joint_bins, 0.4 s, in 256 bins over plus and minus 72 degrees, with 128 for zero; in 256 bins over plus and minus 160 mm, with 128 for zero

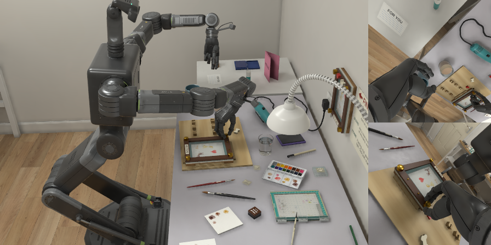R joints 89 -5 -101 50 109 -110 -151, 458 -1 54, 0 0 -100, -88 -47 0, 15, tips 15 29 124, 24 59 126, 6 60 126, -10 40 66, -21 39 60. L joints 116 79 -109 87 119 -90 92, 421 401 202, -9 -88 -47, -5 -46 88, 23, tips 15 -27 124, 24 -66 125, 6 -66 125, -10 -40 66, -21 -39 59. Torso joints 232. Base. Camera 381 -1607 1117, -5 85 -53, 100 3 -5

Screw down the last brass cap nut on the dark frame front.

127 129 130 127 130 129 134 0 129 135 126 128 127 127 128 125 127 128 128 126 128 128 127 128 128 128 128 128 128 128 62 128 128 128 128 128 128 128 128 128 128 128 128 128 128 128 128 128 128 128
